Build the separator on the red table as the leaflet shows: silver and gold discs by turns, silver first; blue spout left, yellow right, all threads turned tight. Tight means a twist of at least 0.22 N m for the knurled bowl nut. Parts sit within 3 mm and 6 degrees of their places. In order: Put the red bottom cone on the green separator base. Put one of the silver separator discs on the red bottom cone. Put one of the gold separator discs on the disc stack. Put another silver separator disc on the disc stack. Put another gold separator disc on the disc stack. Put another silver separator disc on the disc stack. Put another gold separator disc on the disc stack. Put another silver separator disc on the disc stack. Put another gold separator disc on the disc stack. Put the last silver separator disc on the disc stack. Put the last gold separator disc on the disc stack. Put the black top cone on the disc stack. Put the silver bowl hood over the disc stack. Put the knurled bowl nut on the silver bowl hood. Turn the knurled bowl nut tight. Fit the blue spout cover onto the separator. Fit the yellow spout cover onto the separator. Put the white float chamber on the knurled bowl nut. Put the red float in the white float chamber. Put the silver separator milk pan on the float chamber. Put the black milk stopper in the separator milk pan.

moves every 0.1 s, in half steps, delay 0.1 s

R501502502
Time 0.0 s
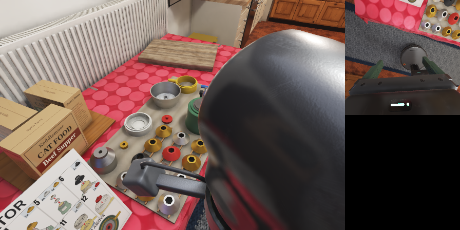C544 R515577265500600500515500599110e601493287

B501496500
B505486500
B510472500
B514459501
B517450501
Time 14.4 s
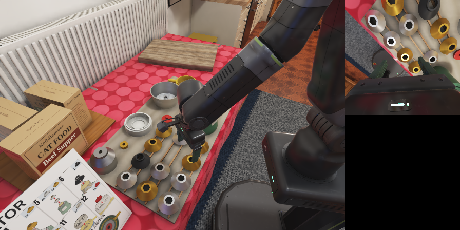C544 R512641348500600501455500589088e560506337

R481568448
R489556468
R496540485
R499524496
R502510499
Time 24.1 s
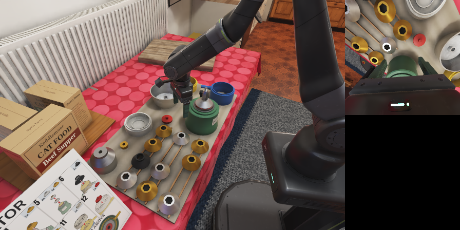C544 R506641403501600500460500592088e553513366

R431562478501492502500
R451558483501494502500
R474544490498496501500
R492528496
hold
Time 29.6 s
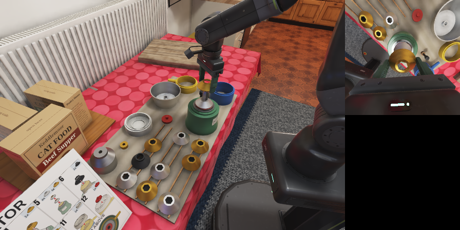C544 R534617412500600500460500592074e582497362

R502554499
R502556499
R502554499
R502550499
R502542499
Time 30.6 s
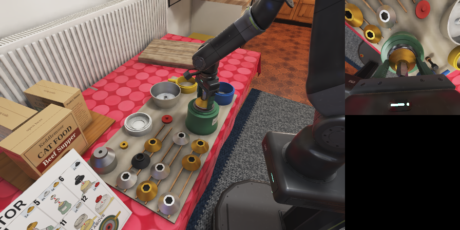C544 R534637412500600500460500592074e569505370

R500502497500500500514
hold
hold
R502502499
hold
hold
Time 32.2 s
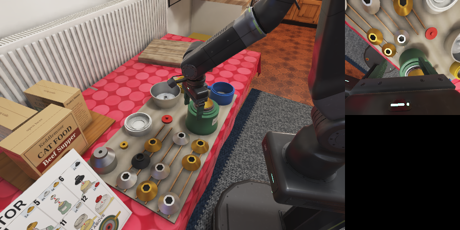C544 R518632389500600500458500591088e568502358

R442534415501496502500
R441536417
R442538418498498501500
R443542420498498501500
R445546421498498501500
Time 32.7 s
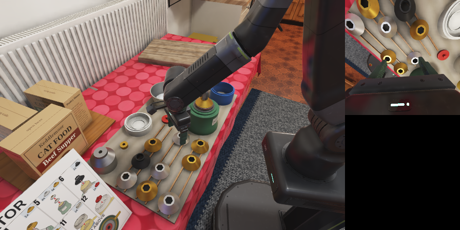C544 R502641367500600501456499590088e555509347

R446548423498498501500
R452550431498498501500
R462550443
R474544462498498501500
R487534480
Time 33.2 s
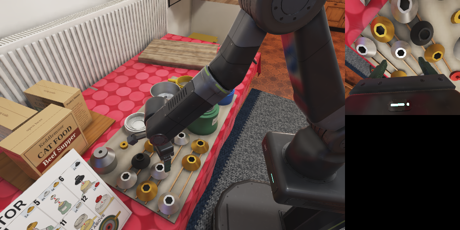C544 R489654348500600500455500589088e541519337

R497522493
hold
hold
R501500502
hold
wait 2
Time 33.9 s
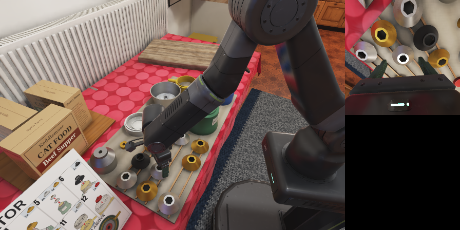C544 R488658347500600500454500589088e538523335

R503500503
hold
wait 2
R501518502
R501534502
R501544502
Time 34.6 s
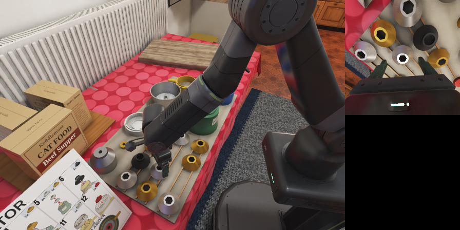C544 R488659347500600500454500589088e537524335

R503544500
R503536500
R503522500
R503510500
hold
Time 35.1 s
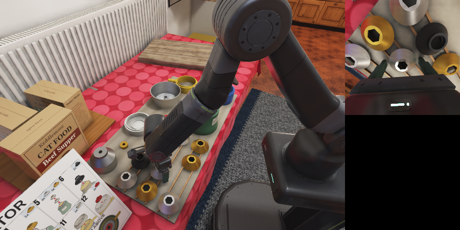C544 R488669347500600500454500589088e531530335

hold
R501500502500500500479
hold
hold
hold
R502502499
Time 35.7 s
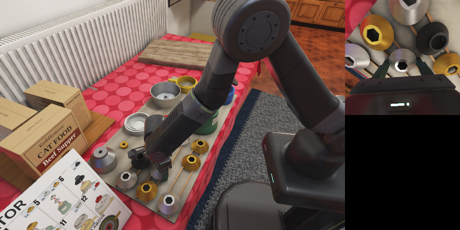C544 R488669347500600500454500589075e531530335

hold
hold
R501502502500500500490
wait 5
R503484500
R505462503
R516438520500506500500
R530422540500512500500
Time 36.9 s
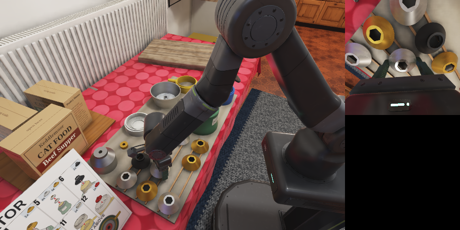C544 R488665347500600500454500589075e534527335

R542418556500514500500
R547424565500514500500
R552430571502514499500
R556434573502516499500
R557438575500518500500
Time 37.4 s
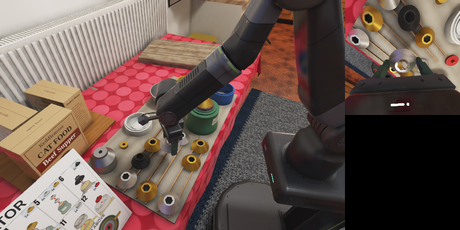C544 R499644363500600500466500594075e550512344

R556440576500518500500
R557442577502516499500
R558442579502516499500
R560446580502516499500
R560448580502516499500
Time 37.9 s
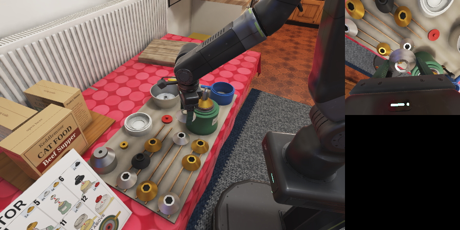C544 R514627383499600500481500598075e569501353

R560452580502516499500
R561458582500516500500
R557468577500512500500
R548482566502510499500
R532500543
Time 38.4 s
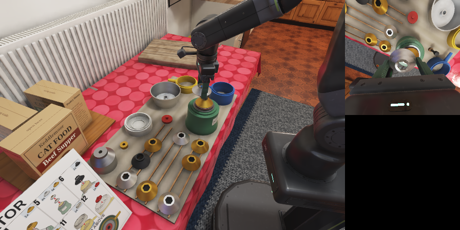C544 R530615405499600499495501600075e583497359

R515514522502504499500
R505514506
R501506502
hold
hold
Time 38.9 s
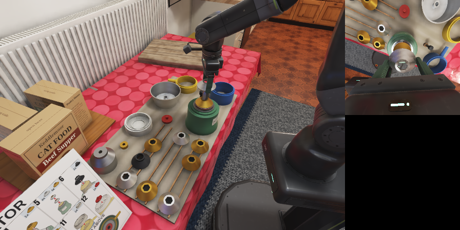C544 R534616412500600500499500600075e583497362

hold
hold
R500502497
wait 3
R503514497
R503530497
R502544499
R502550499
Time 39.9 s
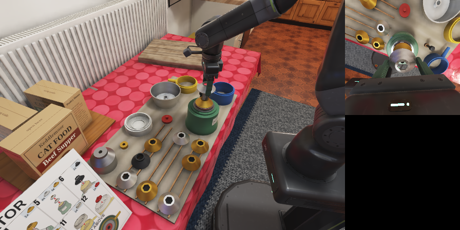C544 R534620412500600500499500600075e581498363

R500552497
R500554497
R502548499
R502540499
R502528499
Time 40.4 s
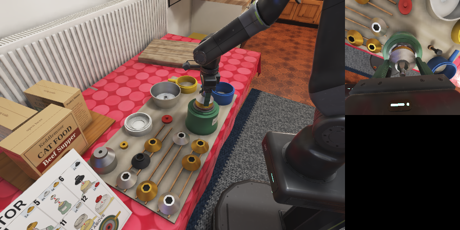C544 R534633412500600500499500600075e573502368

R502518499
hold
hold
R502502499
hold
R502502499500500500513
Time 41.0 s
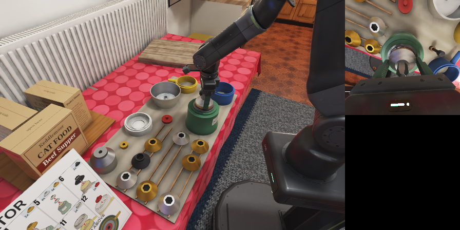C544 R534636412500600500499500600075e570504370

hold
hold
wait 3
R500498497
R500484497
R500466497500498500500
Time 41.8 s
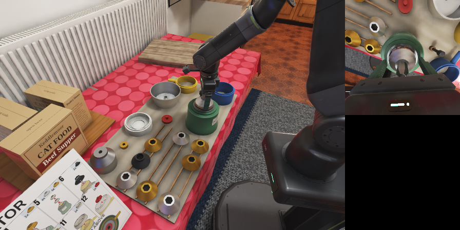C544 R534636412500600500499500600088e570504370

R501438492500492500500
R499418483500488500500
R491416463500484500500
R482434440500482500500
R478470418500482500500
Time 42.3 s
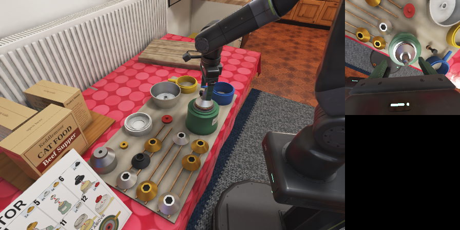C544 R533619408500600500491500600088e581498361

R476506406500482500500
R473534406500480500500
R474552410499480498500
R475564415497480500500
R476572419498480501500
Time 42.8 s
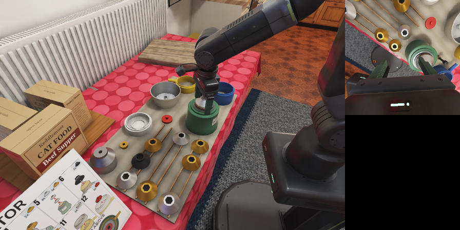C544 R526621384501600501473499596088e581496351

R480578424498480501500
R481580428498480501500
R481584435498480501500
R484586441498482501500
R488582453500486500500
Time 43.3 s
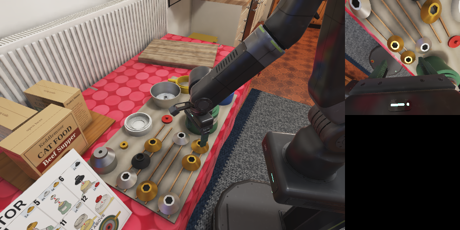C544 R520641364500600500455500589088e563504345

R492572465500488500500
R498552481498492501500
R501534494
R502516499
hold
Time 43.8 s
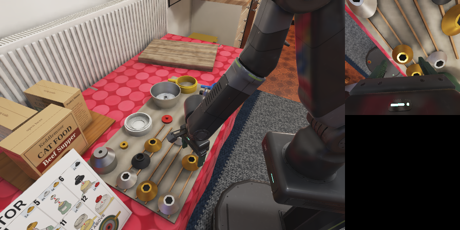C544 R518657356500600500447500585088e548514341

hold
R501502502
hold
hold
hold
hold
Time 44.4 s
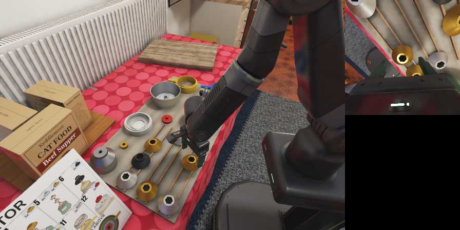C544 R518658356500600500447500585088e547514341

R504502502
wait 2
R500500500
R500510500
R500526500
R500540500
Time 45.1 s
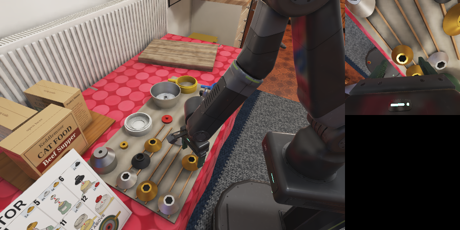C544 R518659356500600500447500585088e547515341

R502546499
R502540499
R503528500
R503514500
hold
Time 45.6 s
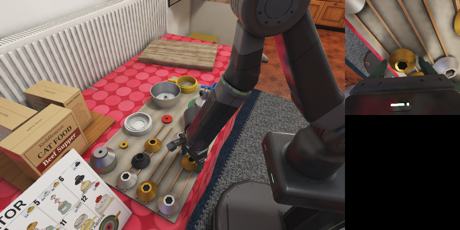C544 R518669356500600500447500585088e538522340

R500502500
R500502500501498502479
hold
R503500500500500500500
hold
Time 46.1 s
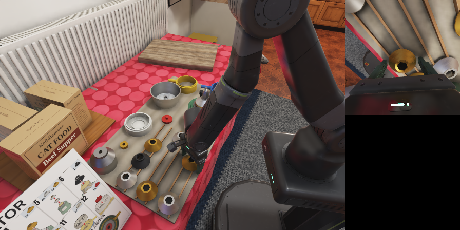C544 R518669356500600500447500585085e538523340

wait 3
R502502499500500500490
hold
hold
R501484502
R503462503500502500500
R508436519500504500500
R512418537500508500500
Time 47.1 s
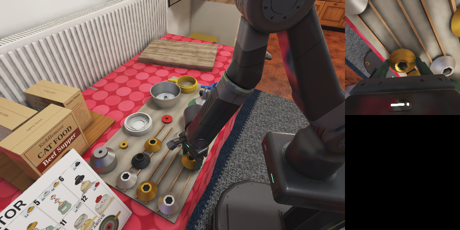C544 R518665356500600500447500585073e541519341

R517410553500510500500
R519412562500512500500
R521418568500512500500
R522420572502512499500
R523424576502514499500
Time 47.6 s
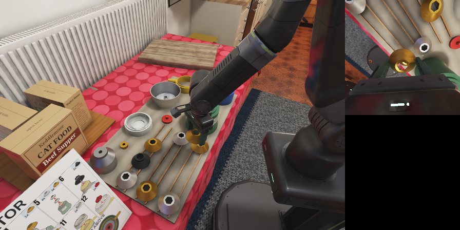C544 R522642371500600499455500589073e563504349

R524426578500514500500
R524430581500512500500
R526432584502512499500
R526438587502512499500
R526446587502512499500
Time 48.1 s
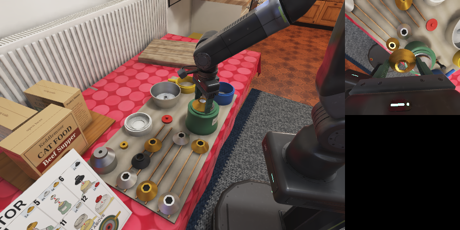C544 R529621392500600499467501594073e581497355

R523468579502510499500
R520490566502508499500
R511510540
R505520516
R503516503
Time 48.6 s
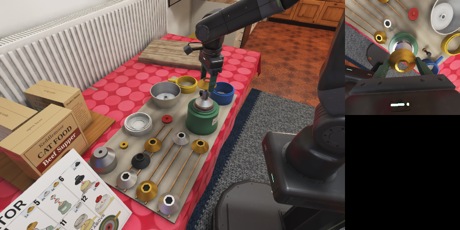C544 R534614411500600500474501597073e584497361

hold
hold
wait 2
R500502497
R499500496
hold
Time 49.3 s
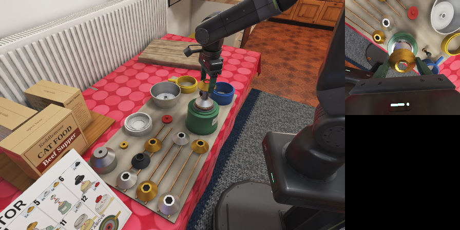C544 R534616412500600500474500597073e583497362

hold
R502502499
hold
R502508499
R502520499
R502534499
R502546499
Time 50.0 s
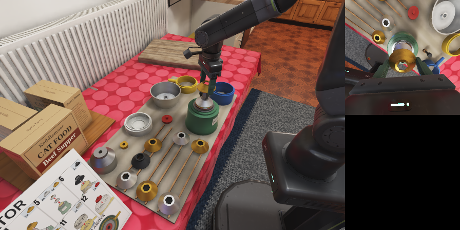C544 R534618411500600500474500597073e582498363

R502552499
R502554499
R502548499
R502542499
R502532499
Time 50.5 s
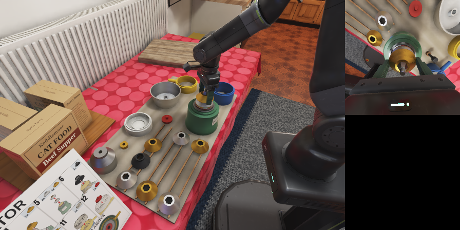C544 R534632412500600500474500597073e574502368

R502522499501502502500
R502512499
hold
hold
R502504499500500500515
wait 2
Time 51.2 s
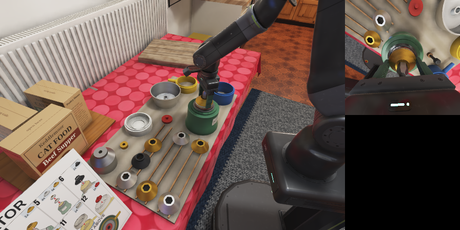C544 R534636412500600500475500597073e570504370

hold
hold
hold
R500490497
R500474497
R499450493500504500500
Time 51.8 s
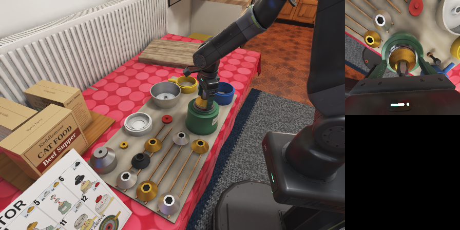C544 R534635412500600500475500597088e571504369

R496422483500510500500
R487412462500514500500
R477422436500516500500
R469444417500516500500
R463464406500516500500
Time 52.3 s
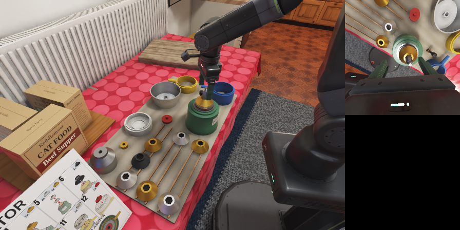C544 R531616404500600500484500599088e583496358

R460486399497518500500
R460502396497520500500
R460514396500520500500
R460524396500518500500
R460532399498518501500
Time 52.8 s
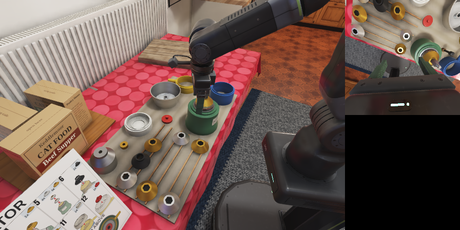C544 R520612377500600501502499600088e585495348

R461536400498520501500
R462542402498520501500
R462548405498520501500
R463554406498520501500
R465558408498520501500
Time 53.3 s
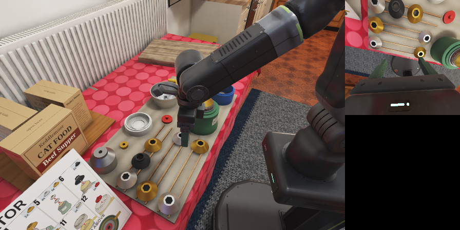C544 R510621350500600501520499598088e574498339

R465562412498518501500
R466568417498518501500
R469576423498518501500
R471582429498516501500
R477584439498514501500
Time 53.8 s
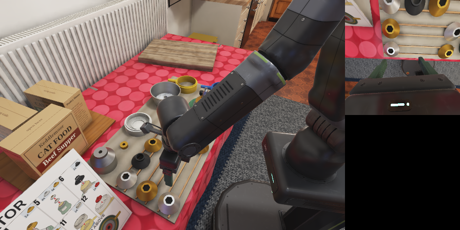C544 R501638327500600501537499593088e558508326

R483582457498514501500
R490568475498510501500
R497548490498506501500
R502526499
R503512500
